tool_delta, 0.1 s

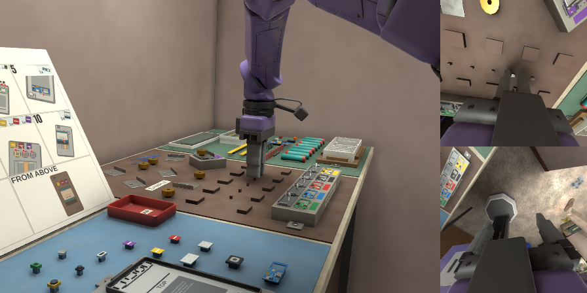R 509 -56 792, 0 100 0, 85 0 52, 94. L 85 229 827, 0 100 0, 41 0 91, 19. Base. Camera 252, 1 21 98, 100 -3 0

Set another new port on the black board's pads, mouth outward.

R500500500 L500500503500500501500 B500500500
